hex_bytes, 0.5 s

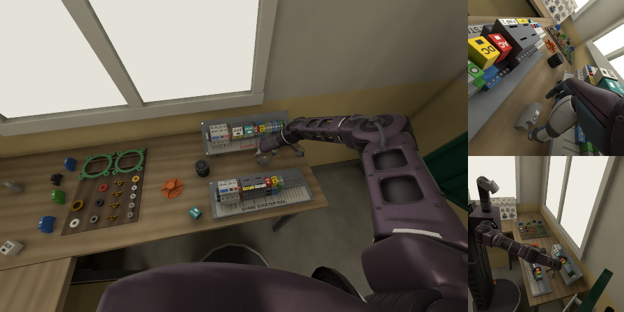R 132 601 410, -3 98 17, -99 -1 -11, 44, tips 12 0 104, 13 78 106, 5 37 62, -8 34 56, -18 33 50. Base. Camera 665, 0 83 56, 100 0 0

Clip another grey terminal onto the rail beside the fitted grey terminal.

8237EF8B481C809812737800800800800800800800800800800800800800800800800800800
